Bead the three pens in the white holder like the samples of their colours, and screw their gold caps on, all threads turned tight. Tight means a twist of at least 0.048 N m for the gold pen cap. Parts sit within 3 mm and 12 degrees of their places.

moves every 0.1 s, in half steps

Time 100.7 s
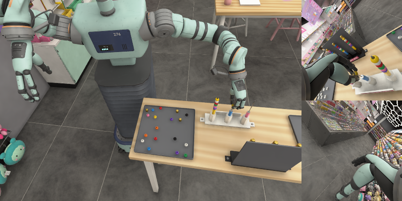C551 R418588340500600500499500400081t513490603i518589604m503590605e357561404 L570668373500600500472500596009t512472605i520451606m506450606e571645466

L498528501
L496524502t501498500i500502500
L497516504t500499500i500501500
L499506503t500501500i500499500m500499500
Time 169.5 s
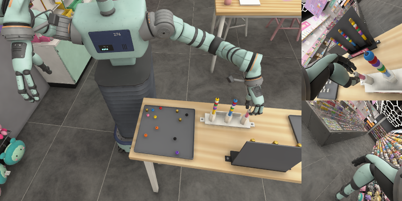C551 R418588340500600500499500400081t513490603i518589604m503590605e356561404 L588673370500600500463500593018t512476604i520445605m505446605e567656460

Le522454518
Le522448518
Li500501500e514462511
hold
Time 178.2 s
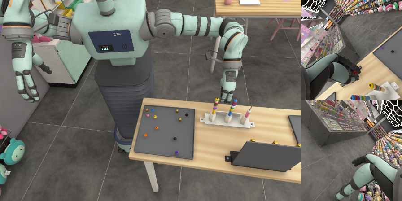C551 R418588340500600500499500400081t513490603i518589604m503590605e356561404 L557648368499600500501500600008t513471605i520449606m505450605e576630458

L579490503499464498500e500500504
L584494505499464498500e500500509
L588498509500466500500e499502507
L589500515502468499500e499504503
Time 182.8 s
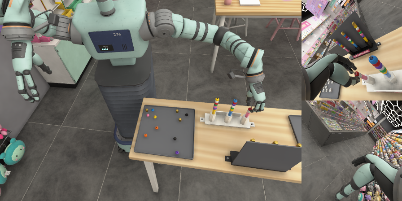C551 R418588340500600500499500400081t513490603i518589604m503590605e356561404 L587667371500600500463500593018t513476604i520445606m505446605e572644464

L492420502
L479408499500504500500
L445426495500512500500
L412454491500520500500e507470481
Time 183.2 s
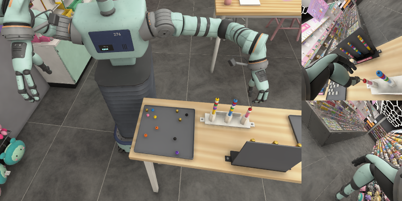C551 R418588340500600500499500400081t513490603i518589604m503590605e356561404 L584652370500600500466500594018t513476604i520445606m505446605e575633462

L394476491500526500500e504480480
L388488493500530500500e503486483
L388498498500534500500e501490479
L387506500500536500500e501494479
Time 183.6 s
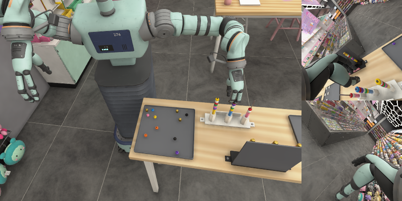C551 R418588340500600500499500400081t513490603i518589604m503590605e357561404 L558648369501600500488500599018t513476604i520445606m505446605e576629458

L389516504501538502500
L392524509499538503500
L395532512499538503500
L398536513501540502500e497516470
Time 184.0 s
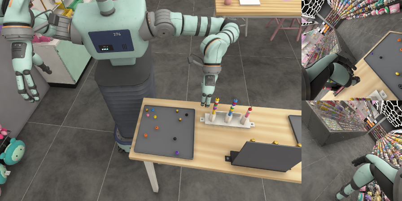C551 R418588340500600500499500400081t513490603i518589604m503590605e357561404 L535654370501600500516500599018t513476604i520445606m505446605e576629454

L399542517501538502500
L400546518499536503500
L402550522499534503500e489538463
L404554526501532502500e486554460
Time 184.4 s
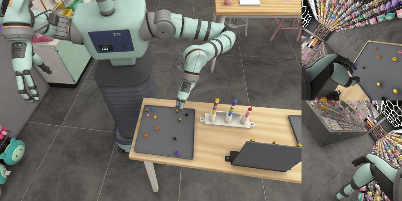C551 R418588340500600500499500400081t513490603i518589604m503590605e357561404 L514665374501600500542499591018t513476604i520445606m505446605e574634447

L406556527499530503500
L412554528499526503500
L437536521
L467518514500504500500
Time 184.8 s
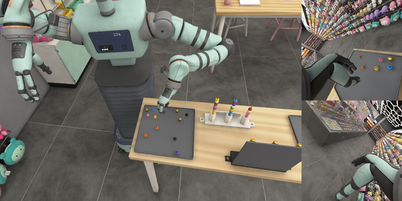C551 R418588340500600500499500400081t513490603i518589604m503590605e357561404 L497676379500600500557500582018t513476604i520445606m505446605e570646439

L480512509e484534494
L484510508e478550500
L481510507e460578504
L477506502498502501500e401646511
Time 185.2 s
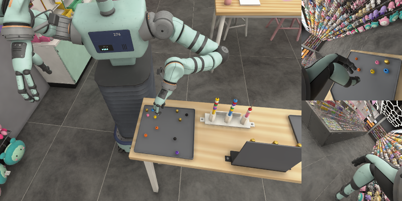C551 R418588340500600500499500400081t513490603i518589604m503590605e357561404 L494678380500600500557500582018t513476604i520445606m505446605e564657439

L482508504e330690525
L488514508502500499500e323650528
L486514509e378578518
L482516509e416542515
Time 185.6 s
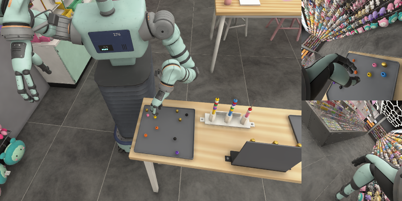C551 R418588340500600500499500400081t513490603i518589604m503590605e357561404 L490682381499600500558500582018t513476604i520445606m505446605e533687445

L479524512e423534525
L480526514e450522530
L487516510e483508519
hold
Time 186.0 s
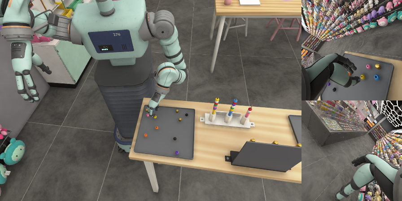C551 R418588340500600500499500400081t513490603i518589604m503590605e357561404 L486687383500600500557500582018t513476604i520445606m505446605e522691450

hold
hold
hold
hold
L501498502
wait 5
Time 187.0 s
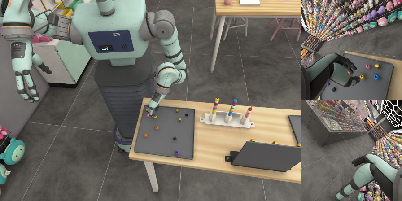C551 R418588340500600500499500400081t513490603i518589604m503590605e357561404 L486687383500600500557500582018t513476604i520445606m505446605e522691451

Le519494498
Le555480494
Le578468487
Le582460486
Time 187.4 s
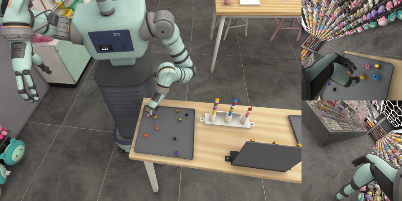C551 R418588340500600500499500400081t513490603i518589604m503590605e357561404 L486687383501600500557499582018t513476604i520445606m505446605e533687449

Le578456483
Le559460485
hold
hold
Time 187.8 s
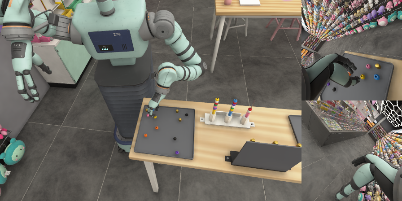C551 R418588340500600500499500400081t513490603i518589604m503590605e357561404 L486687383500600500557500582018t513476604i520445606m505446605e545680446

hold
hold
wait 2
L500508500498514501500
L500520500498528501500
